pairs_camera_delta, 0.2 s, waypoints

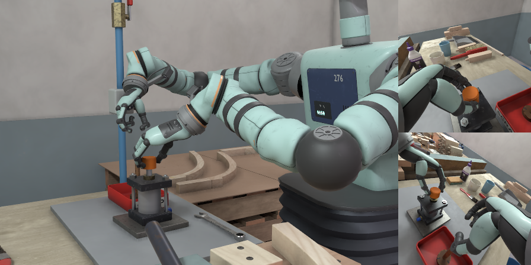R -147 0 1044, 28 96 -6, -59 12 -80, 18, tips 14 18 91, 14 61 92, 6 36 62. L -103 58 914, -32 72 61, 83 -10 55, 26, tips 13 -18 105, 20 -57 106, 6 -56 105. Base. Camera 346, 0 -99 -15

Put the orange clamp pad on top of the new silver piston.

R: position x=+0 y=+0 z=+0 grip=+1 thumb thumb_x=+0 thumb_y=+0 thumb_z=+0 index index_x=+0 index_y=+0 index_z=+0 middle middle_x=+0 middle_y=+0 middle_z=+0 | L: position x=+0 y=+1 z=+0 rotation rx=+0.0 ry=+0.0 rz=-0.1 grip=+4 thumb thumb_x=+0 thumb_y=+2 thumb_z=+0 index index_x=+0 index_y=-2 index_z=+0 middle middle_x=+0 middle_y=-2 middle_z=+0 | base forward=+0 left=+0 turn_left=+0.0
